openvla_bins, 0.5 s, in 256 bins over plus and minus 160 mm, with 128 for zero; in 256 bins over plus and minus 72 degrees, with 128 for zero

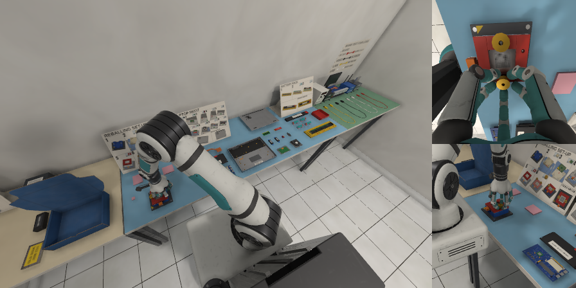R -317 283 870, 0 64 77, 51 -66 55, 31, tips 0 -24 147, 21 -7 146, 14 19 146, -14 19 146, -22 -8 146. Base. Camera 916, 0 -64 -77

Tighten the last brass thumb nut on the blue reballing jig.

129 128 128 128 62 49 52 128 128 128 128 127 129 129 129 128 128 128 128 127 128 127 128 128 128
